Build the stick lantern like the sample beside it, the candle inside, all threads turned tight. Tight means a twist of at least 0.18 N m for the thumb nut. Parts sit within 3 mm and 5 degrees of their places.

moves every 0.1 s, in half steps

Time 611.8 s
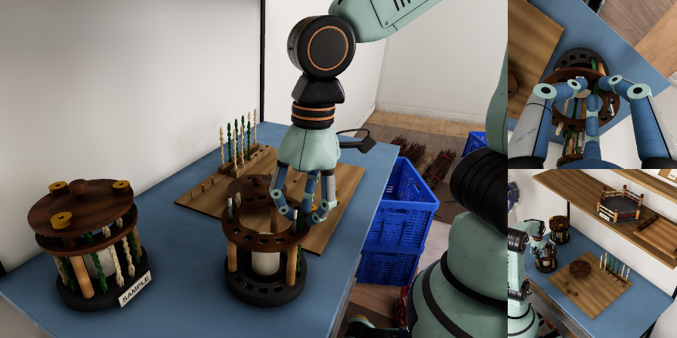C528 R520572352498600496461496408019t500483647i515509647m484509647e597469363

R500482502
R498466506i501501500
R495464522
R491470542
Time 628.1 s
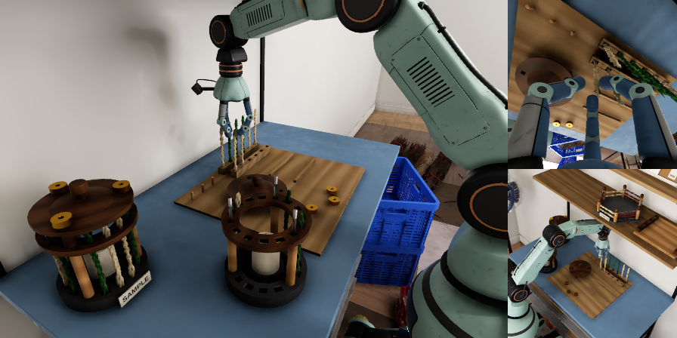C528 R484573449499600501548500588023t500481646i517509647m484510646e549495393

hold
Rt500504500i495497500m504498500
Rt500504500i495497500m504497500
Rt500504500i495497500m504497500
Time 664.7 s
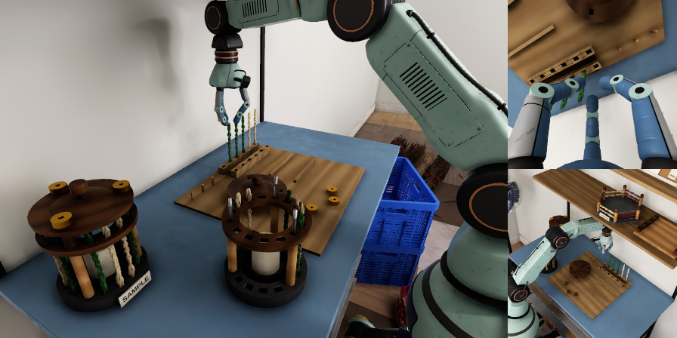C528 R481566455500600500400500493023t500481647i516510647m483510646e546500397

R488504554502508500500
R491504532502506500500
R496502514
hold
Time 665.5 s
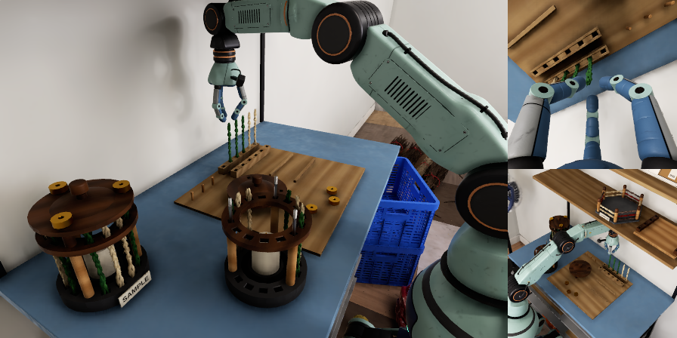C528 R479567463500600501400500498023t500481647i516510647m483510646e542509403

R498524500
R500528498
R500524500
R500514500
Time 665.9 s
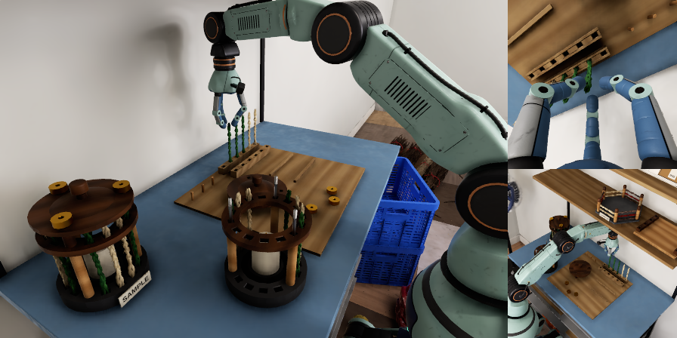C528 R479572463500600501400500498023t500481647i516510647m483510646e542509403

hold
hold
Rt500505500i496497500m504498500
hold
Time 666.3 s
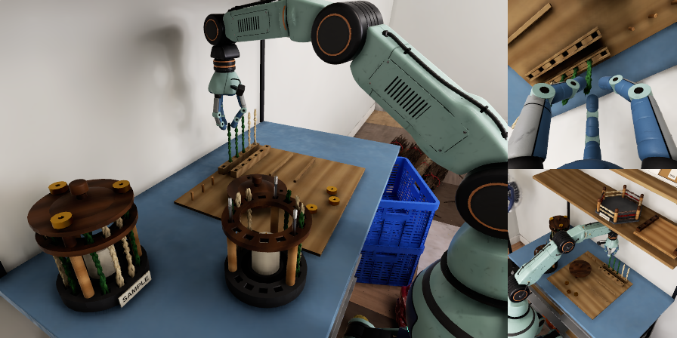C528 R479573463500600501400500498018t500484647i515508647m485509646e542509403

Rt500505500i496497500m504498500
Rt500505500i495498500m504497500
Rt500505500i495498500m504497500
Rt500505500i495497500m504497500
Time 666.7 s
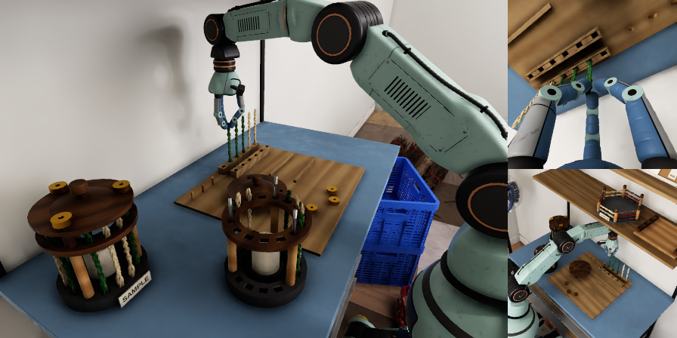C528 R479573463500600501400500498008t500489647i509506647m488507647e542509403

Rt500500499i495497500m500500499
Rt500499499i495497499m500500499
R500502500t500504498i497498498m504497498
Rt500508497i495497496m509494496
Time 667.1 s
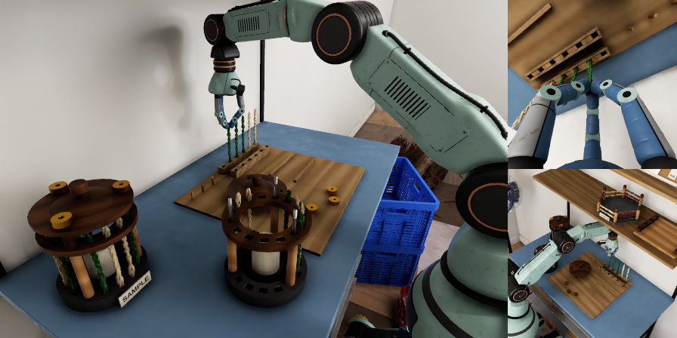C528 R479573463500600501400500498004t500490647i505503646m489507647e542509403

Rt500508497
Rt500506498m506495497
Rt500505498i498499498m505495497
hold
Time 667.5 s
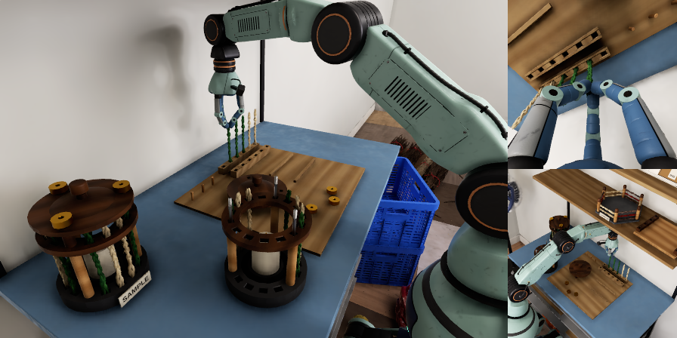C528 R479573463500600501400500498003t500491647i505503645m490507647e542509403

hold
R500486500
R500470500
R500456500
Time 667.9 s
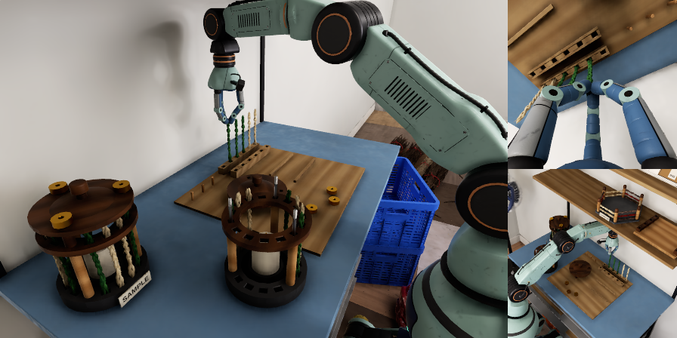C528 R479569463500600501400500498003t500491647i505503645m490507647e542509403

R500452500
R500456500
R502470498
R514486486500506500500
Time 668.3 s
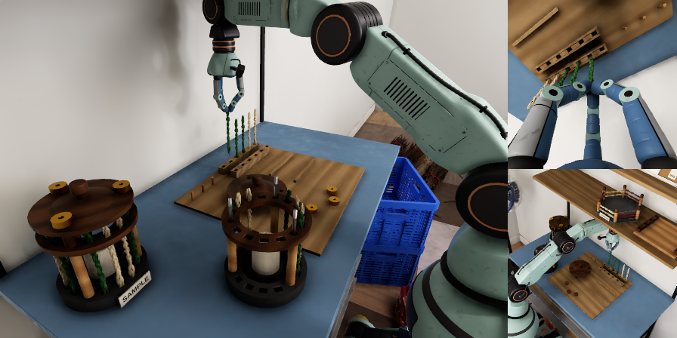C528 R479561463500600501400500498003t500491647i505503645m490507647e542509404

R529496469500512500500
R551500450500518500500
R564502436500522500500
R572502428500524498500m506494497
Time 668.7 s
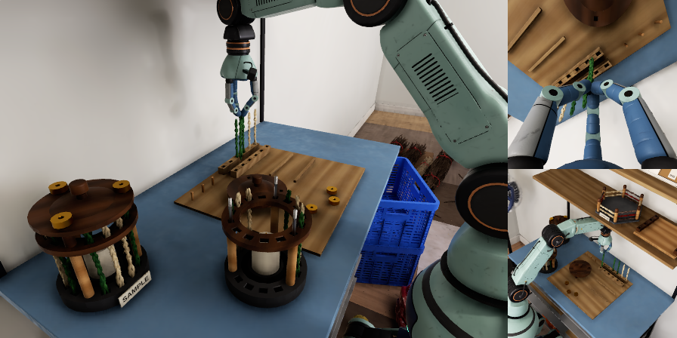C528 R491561451499600501401499513003t500491647i505503645m490507647e552492393

R574502424500526498500t500506497i497498499m507493496
R574500420500528498500i496498499
R567498416498528498500
R557492410498528498500
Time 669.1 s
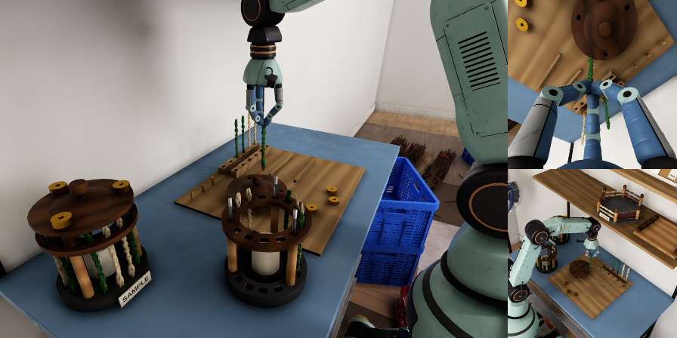C528 R506561433500600501406499533002t500491647i504503646m490507647e567479378

R545484407498530498500
R533476401498530498500
R517470399500528498500
R503464400500528498500
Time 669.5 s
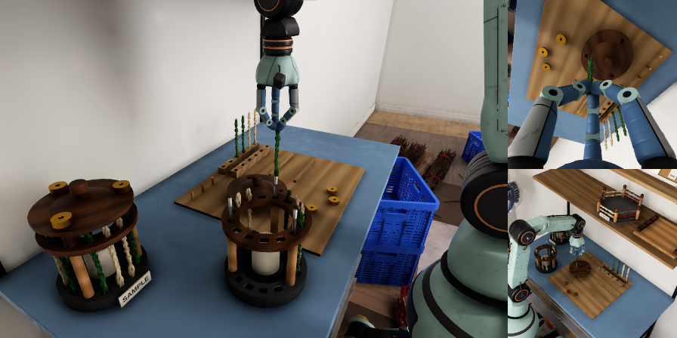C528 R512555411500600502415499553002t500491647i504503646m490507647e580472365

R489458402498528498500
R481456407498526498500
R473454407498524500500
R471452405498524500500
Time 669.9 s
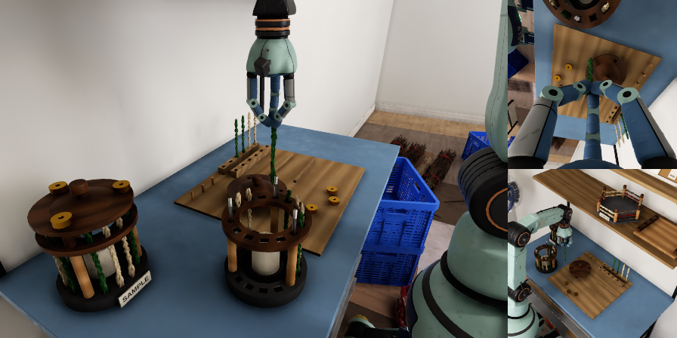C528 R507545390501600502428499569002t500491647i504503646m490507647e587470361

R473454411498522500500
R476460421498520500500
R478468433498518500500
R485490454498512498500
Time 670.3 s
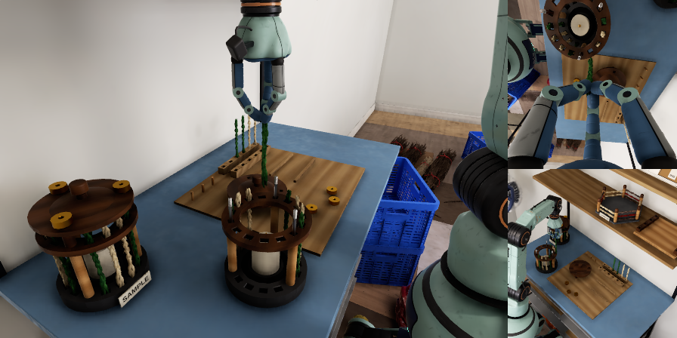C528 R502538374501600501438499579002t500491647i504503646m490507647e588470362

R491508472498506498500t501506497i498500498m506493496
R496510486t501505498i499500499m506494497
Rt501505498m505494497
Rt501505498
hold
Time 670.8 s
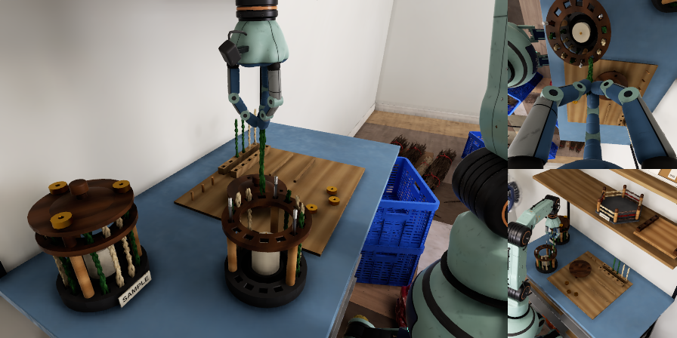C528 R502539372501600501440500580003t500490647i505503645m490507647e587470362

R500500502
R500502504
R500504506
R500504504
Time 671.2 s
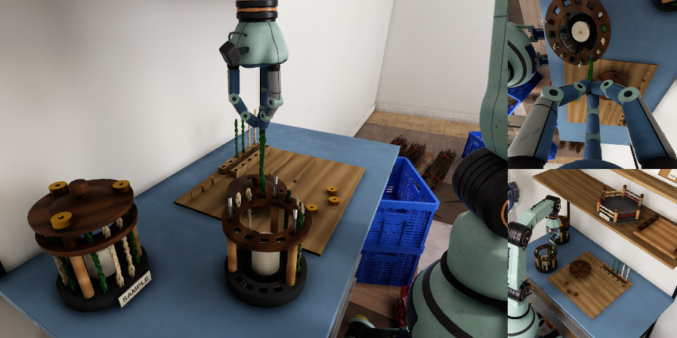C528 R502540372501600501439500580003t500490647i505503645m490507647e586470362

R500504502
R500506502
R500508500
R500510500
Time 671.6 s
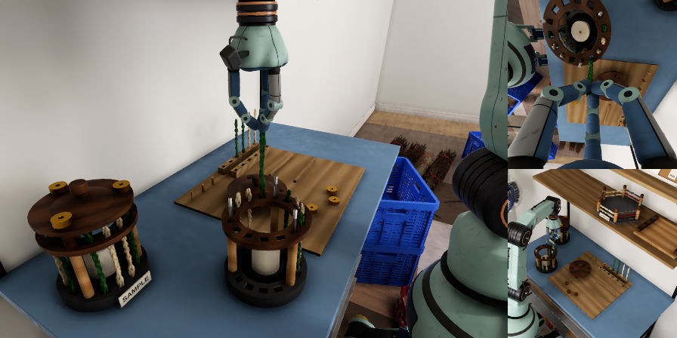C528 R502541372501600501439500580003t500491647i505503645m490507647e586470362

R500512500t501505497m506494496
R500510500500502500500t501506497i498499499m507493496
Rt501506497i496498498
R500502500t501506497m507492495
Rt501506497i497498498
Rt501506497
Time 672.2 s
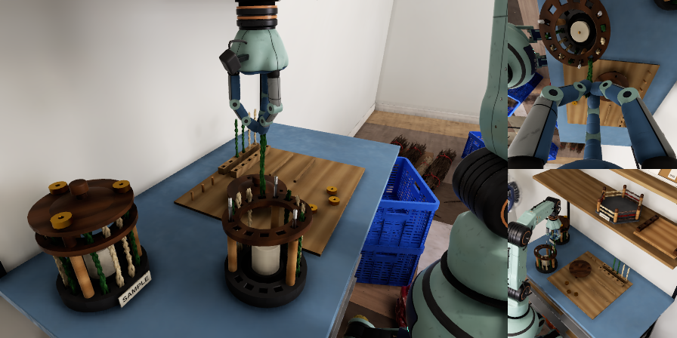C528 R502542373501600501440500580001t500491646i503503645m491508646e586470362

R500494500
R500488500
Rt501506497m506491495
R500496500
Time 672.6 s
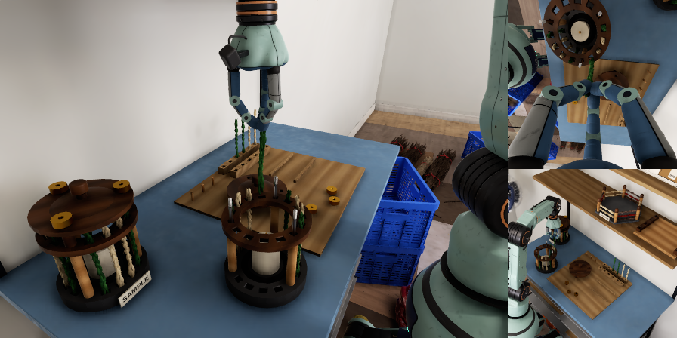C528 R502541372501600501440500580001t500491646i503502644m490507646e586470362

hold
hold
R502502498
R504504496
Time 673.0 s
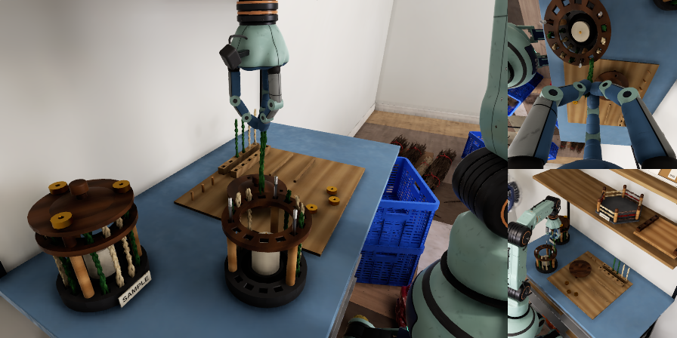C528 R502541372501600501440500580001t500491647i503502644m490507646e587470362

hold
R502502500
R500506500
R500508500i497500499m506490496
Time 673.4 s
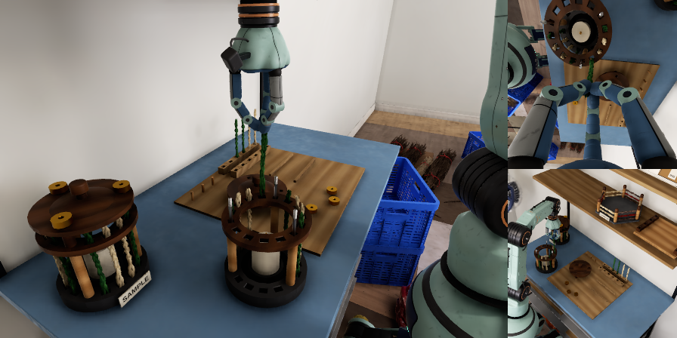C528 R502542372501600501440500580001t500491647i503502644m490507646e587470362

R500510500
R500510500
R500506500
R500502500
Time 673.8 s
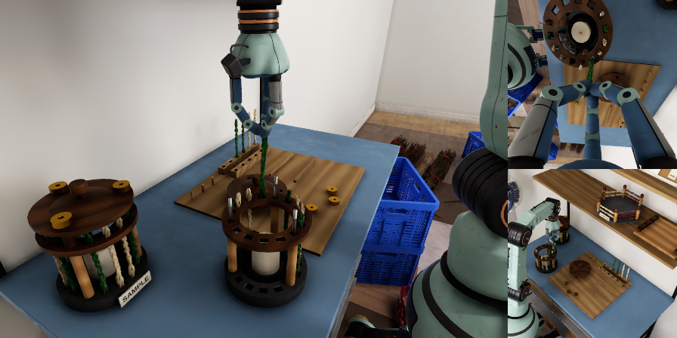C528 R502543372501600501440500580001t500491647i502503644m489506647e587470362

hold
hold
R496516500500498498500
R494534498502498496500
R492544498502500494500
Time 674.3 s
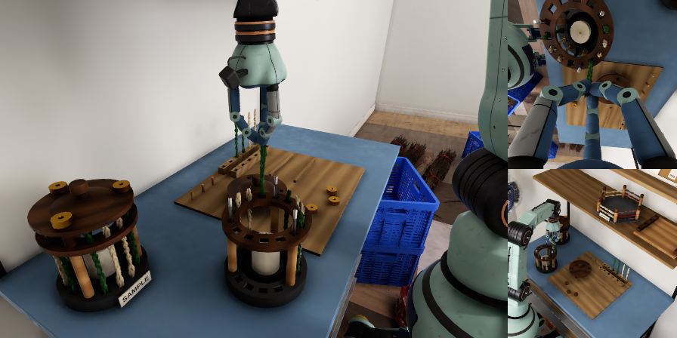C528 R501548372503600501439501580001t500491647i502503644m489506647e585471362

R494548498502500494500
R496554498
R500560498i499499499m507491495
R500560500500500500500
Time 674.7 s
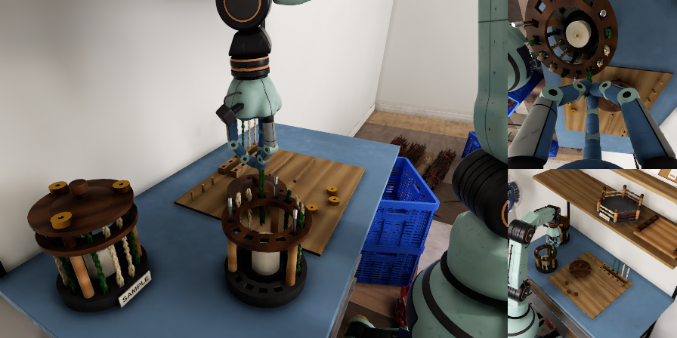C528 R501560372506600502440502580001t500491647i503502644m489506647e580472363

R500558500
R500544500
R500526500
R500518500
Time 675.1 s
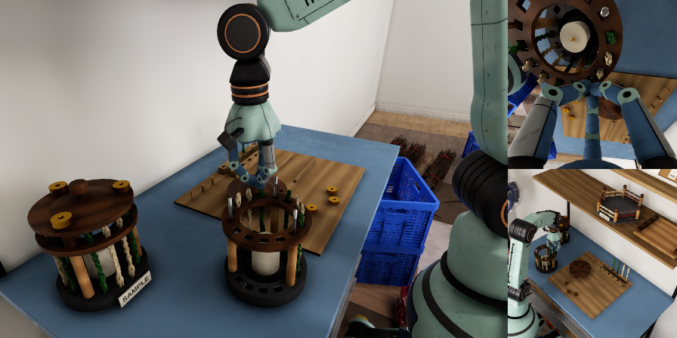C528 R501569372506600502440502580001t500491647i503502644m489506647e577472363

R500516500
R500510500
hold
hold
Rt500503499m504496498
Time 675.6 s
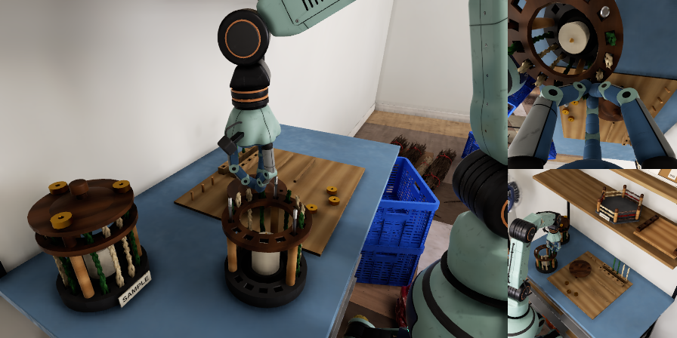C528 R501570372506600502440502580000t500491646i501502643m489506647e576473363

Rt500500499m501500500
Rt500498500i502501500m498501500
Rt500496500i504502500m496501500
hold
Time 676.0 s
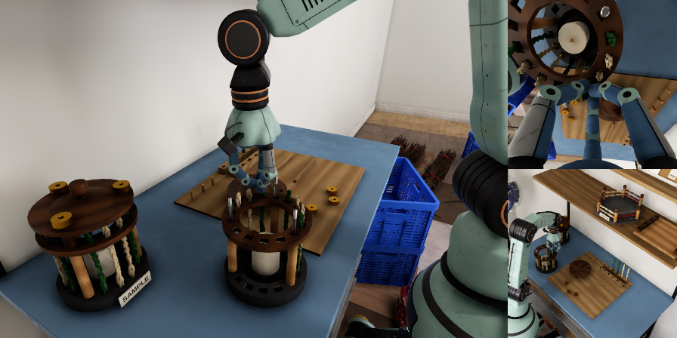C528 R501571372506600502440502580004t500488647i502502642m487508647e576473363

R500502500
Ri504502502m501500500
hold
R502496500498500504500i504503503
